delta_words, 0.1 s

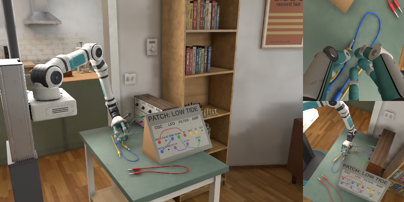R -180 666 1523, 39 69 -61, -91 22 -34, 22, tips 0 -14 146, 16 -5 147, 10 13 146, -15 22 147, -25 -9 147. Base. Camera 735, 0 27 96, 100 1 0

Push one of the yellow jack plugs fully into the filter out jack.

R right 11 down 18 near 17 ccw 1 open 1t500500500i501500501m500500500r500500500l501500500 B500500500
